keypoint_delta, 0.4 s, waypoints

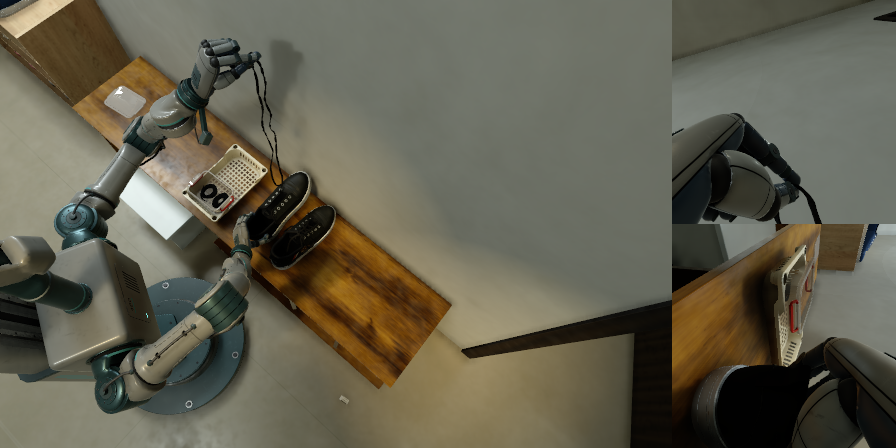R -217 1362 485, 58 61 54, -67 -1 74, 72, tips 9 12 121, 21 98 121, 3 100 122, -15 93 119, -28 93 103. L -137 660 593, 91 -2 42, 2 100 1, 0, tips 14 -46 123, 23 -52 120, 6 -35 73, -8 -29 64, -17 -31 56. Camera 1849, 3 94 35, 100 -4 0

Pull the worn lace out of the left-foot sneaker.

R508500503478519498498523475t508530494i500481503m501486500r503500500l500500500 L502501502500501500500501500t503480491i497514494m500500499r500500500l500500501
